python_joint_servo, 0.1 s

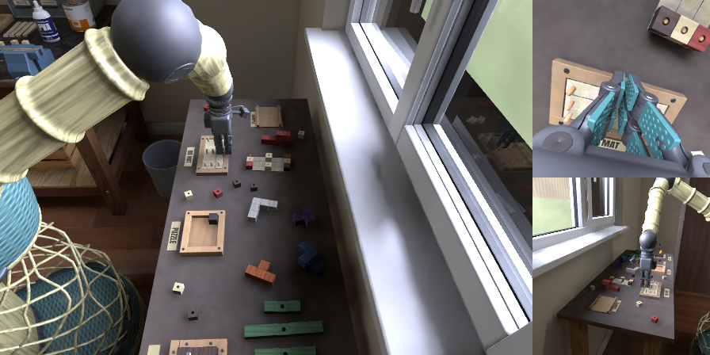R joints 123 16 39 104 -60 -48 90, 719 -35 35, 0 0 -100, -49 -87 0, 5. Torso joints 554. Base. Camera 400 -803 779, 36 58 -73, 86 -52 1
arm.servo_j([2.140, 0.287, 0.687, 1.808, -1.051, -0.846, 1.578])
arm.gripper.move(0.005)
torso.move(0.554)
base.move(0.000, 0.000, 0.000)

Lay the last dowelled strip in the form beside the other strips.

arm.servo_j([2.139, 0.287, 0.687, 1.807, -1.051, -0.846, 1.578])
arm.gripper.move(0.015)
